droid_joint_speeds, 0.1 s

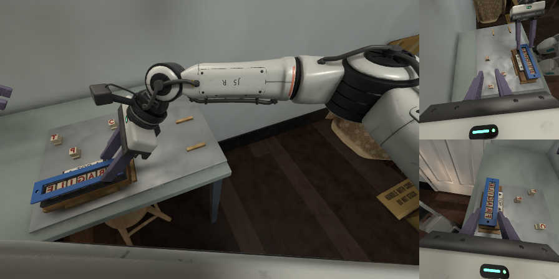R joints 88 -3 -96 84 -64 46 -41, 320 255 82, -30 64 -71, 91 42 0, 51. L joints -8 124 -23 76 -4 77 -103, 420 487 194, 29 -60 -74, -90 -43 0, 34. Torso joints 283. Base. Camera 143 4 443, 59 3 -80, 5 -100 0

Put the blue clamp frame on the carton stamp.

[-0.04, -0.01, -0.03, -0.01, -0.02, -0.03, -0.02, 0.68, 0.00, 0.00, 0.00, 0.00, 0.00, 0.00, 0.00, 0.74, 0.000, 0.000, 0.000, 0.00]
